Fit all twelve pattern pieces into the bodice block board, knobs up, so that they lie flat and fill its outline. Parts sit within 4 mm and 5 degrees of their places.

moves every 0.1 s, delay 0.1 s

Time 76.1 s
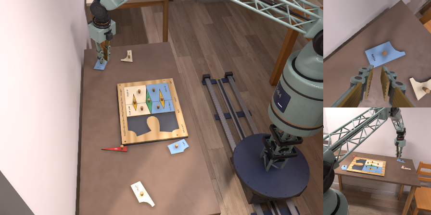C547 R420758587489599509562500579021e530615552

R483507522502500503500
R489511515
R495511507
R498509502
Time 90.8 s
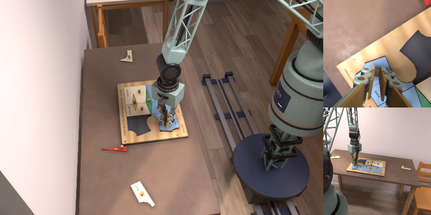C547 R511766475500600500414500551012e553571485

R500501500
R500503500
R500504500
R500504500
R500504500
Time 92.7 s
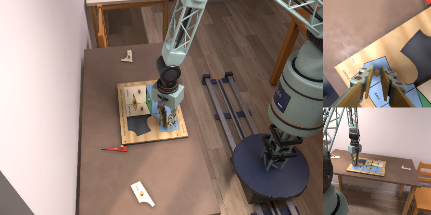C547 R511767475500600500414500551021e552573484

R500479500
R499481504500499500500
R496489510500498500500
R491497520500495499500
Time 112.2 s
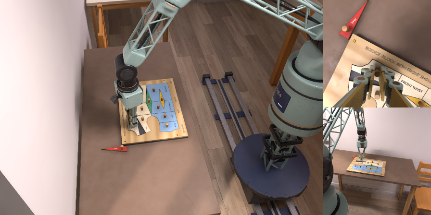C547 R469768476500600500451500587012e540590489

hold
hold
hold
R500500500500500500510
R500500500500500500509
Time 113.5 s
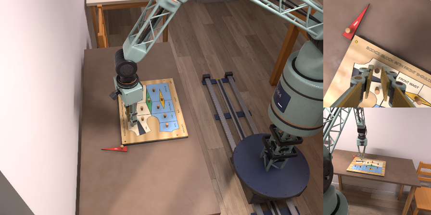C547 R469761476500600500451500587021e542586489

R495495483500490499500
R492499474500484499500
R488500465500477500500
R487500458500472500500
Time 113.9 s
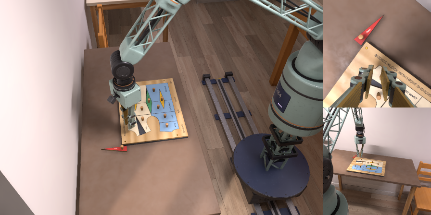C547 R467759467501600500435500576021e543586485

R487501456500471501500
R488502460499474501500
R491503469499480501500
R492508478499486501500
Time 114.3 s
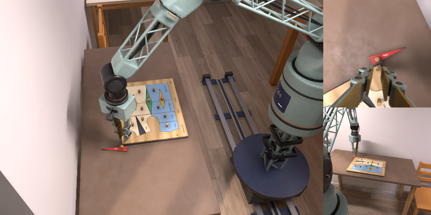C547 R461759449501600501410500543021e542592474

R495510487499491501500
R498510495
R500508499
R500505500
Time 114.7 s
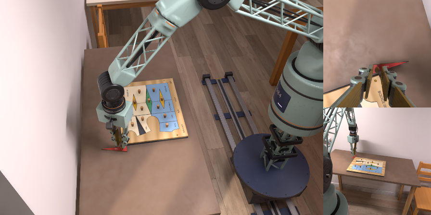C547 R460763444501600501405500532021e540597470

R500502500
hold
hold
R500500500
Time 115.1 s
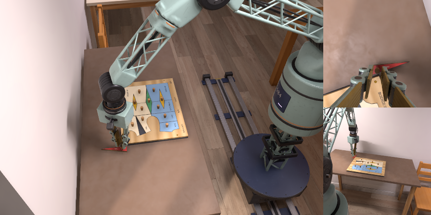C547 R460764444500600500406500533021e540597470

hold
R500503500500500500515
R500507500
R500512500
R500514500
R500513500
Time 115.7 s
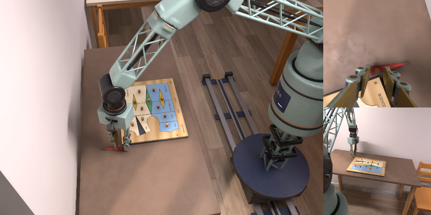C547 R460766444500600500406500533035e539599469

R500508500
R500503500
hold
hold
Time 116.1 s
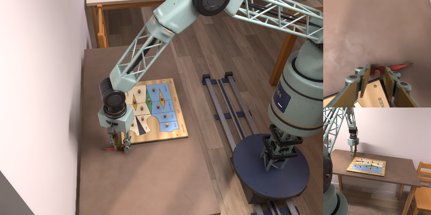C547 R460771444500600500406500533036e538602469

hold
R500501500500500500490
R500501500500500500490
R500501500500500500490
hold
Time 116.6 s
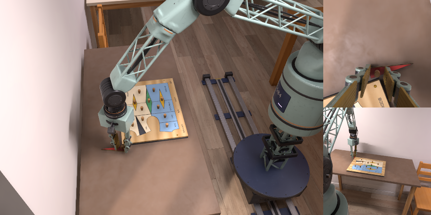C547 R460771444500600500406500533032e538602469

R501500500500499500481
hold
R500500500500500500500
hold
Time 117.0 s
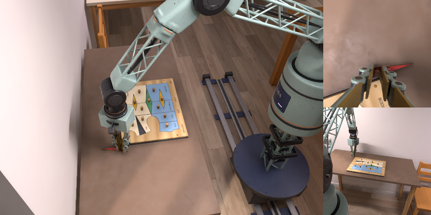C547 R460771444500600500405500532014e538602469

hold
hold
R500496500
R500489500
R500480500
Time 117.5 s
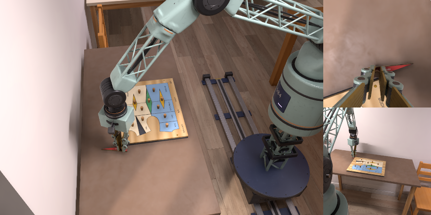C547 R460771444500600500405500532012e538601469

R500474500
R502475502500503499500
R504480505500507499500
R508489509500514499500
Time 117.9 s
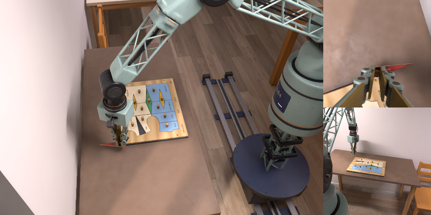C547 R460760444499600500406499534012e542594470

R512496514500521499500
R516499519500527499500
R519500523500532499500
R520499524501535499500
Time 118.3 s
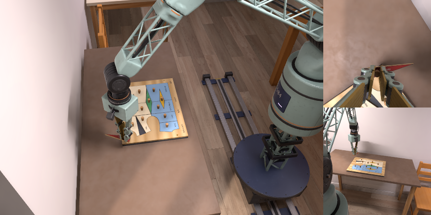C547 R464758449500600500417500556012e544588474

R521500524501535499500
R520501523501534498500
R519499523501533499500
R517500520500529499500
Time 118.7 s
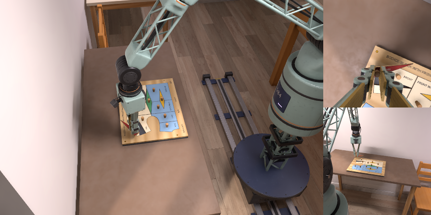C547 R473758459499600500457500590012e547582480

R514502515500523499500
R509506510501515498500
R505513506501508498500
R501516502
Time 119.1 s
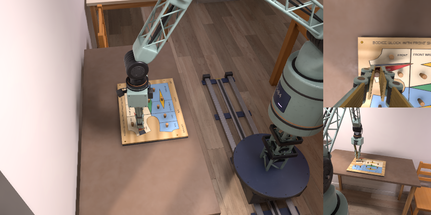C547 R480759467500600499498501600012e548579484

R500514501
R500510500500500501500
R500507500
hold
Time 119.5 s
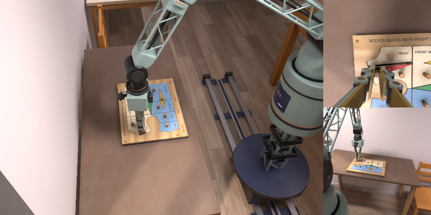C547 R480765468501600500501500600012e545583483

R500501500
hold
R500500500
hold
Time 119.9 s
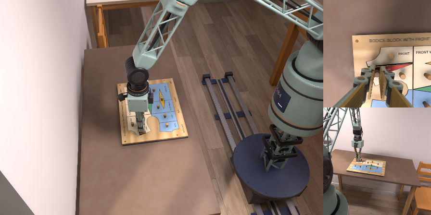C547 R480766468500600500501500600012e545583483

R500500500
R500502500
R500503500
R500504500
R500504500
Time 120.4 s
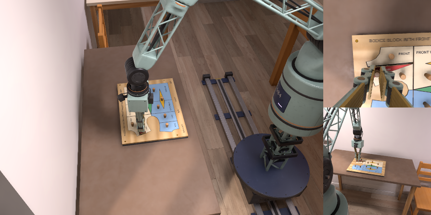C547 R480766468500600500501500600012e544584483

R500504500
R501503500
R501503500
hold
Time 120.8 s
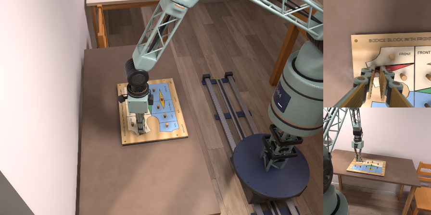C547 R481768468500600500501500600012e544585483

hold
hold
R499500500500500500514
hold
hold
